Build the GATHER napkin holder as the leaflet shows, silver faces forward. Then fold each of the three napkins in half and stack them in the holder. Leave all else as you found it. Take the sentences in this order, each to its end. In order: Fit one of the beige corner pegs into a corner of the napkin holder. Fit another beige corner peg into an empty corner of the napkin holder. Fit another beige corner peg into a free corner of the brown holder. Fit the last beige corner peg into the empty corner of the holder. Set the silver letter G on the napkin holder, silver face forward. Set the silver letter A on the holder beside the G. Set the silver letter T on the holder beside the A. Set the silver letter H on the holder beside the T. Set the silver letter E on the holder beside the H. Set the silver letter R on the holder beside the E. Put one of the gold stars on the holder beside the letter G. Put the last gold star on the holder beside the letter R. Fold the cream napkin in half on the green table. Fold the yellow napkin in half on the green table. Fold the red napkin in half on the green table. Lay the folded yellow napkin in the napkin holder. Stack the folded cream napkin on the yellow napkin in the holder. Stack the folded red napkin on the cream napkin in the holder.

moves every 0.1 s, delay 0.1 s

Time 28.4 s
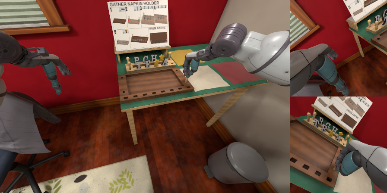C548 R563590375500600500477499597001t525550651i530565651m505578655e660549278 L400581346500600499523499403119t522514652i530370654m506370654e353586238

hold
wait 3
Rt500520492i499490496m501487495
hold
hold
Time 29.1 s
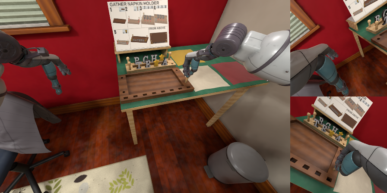C549 R563590374500600500477500597000t525550651i529565652m505578655e660549279 L400581346500600499523499403119t522514652i530370654m506370654e353586238

hold
R501500500
hold
R500498500t500518493i500491496
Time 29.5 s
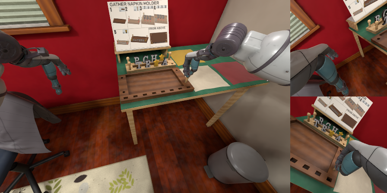C549 R563590374500600500477500597000t525551651i529565652m504577655e660549279 L400581346500600499523499403119t522514652i530370654m506370654e353586238

R500497500t499512495i501494498m502490496
R500497500t499510497i501496499m501492497
R500497501t498507498i500497500m501495499
R501497501t498506498i499498499m500496499
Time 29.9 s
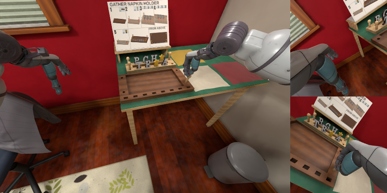C548 R563589374500600500477500597000t524551651i530566652m506573654e660549279 L400581346500600499523499403119t522514652i530370654m506370654e353586238

R502497500t498503499i500498500m500498500
R502498500t498499500i500501500m500501500
R501498500t498498500i500501500
Rt499500500i500499500m500499500
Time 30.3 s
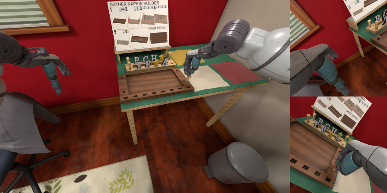C548 R564588374500600500477500597000t523550651i530567653m506571654e660548279 L400581346500600499523499403119t522514652i530370654m506370654e353586238

Rt500502500
R500500500t499496502i500503501m500501501
Rt499499502i500500501m500498501
Rt500502501i500498501m500496501
